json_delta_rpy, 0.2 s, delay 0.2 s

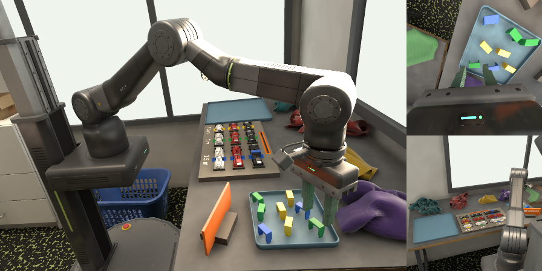R 671 -426 60, 0 0 -100, -49 87 0, 39. Base. Camera 510 -841 433, -10 90 -41, 99 6 -11

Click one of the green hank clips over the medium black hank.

{"arm": {"position": {"x": -0.5, "y": -0.4, "z": -7.7}, "rotation": {"roll": 0.3, "pitch": -0.4, "yaw": 0.2}, "grip": 0.00}}
